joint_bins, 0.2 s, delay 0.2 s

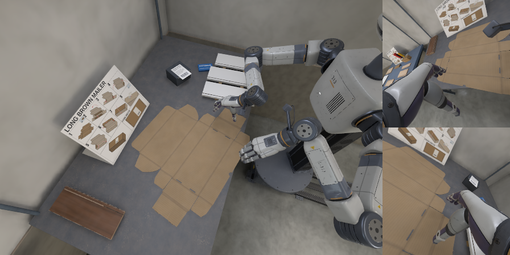R joints 70 23 -75 106 35 -112 107, 557 -76 118, 8 6 -100, 79 -62 3, 96, tips 15 -12 123, 21 106 124, 4 106 125, -13 107 122, -28 104 102. L joints 80 54 -60 126 63 -97 63, 497 198 247, 0 0 -100, -100 0 0, 96, tips 15 12 123, 21 -106 124, 4 -106 125, -13 -107 122, -28 -104 102. Torso joints 651. Base. Camera 779 490 982, -4 -50 -86, -100 9 0

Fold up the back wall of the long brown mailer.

128 128 128 128 128 128 128 255 128 128 128 128 128 128 128 128 128 128 128 128 128 128 128 128 128 128 128 128 128 128 255 128 128 128 128 128 128 128 128 128 128 128 128 128 128 128 128 128 128 128
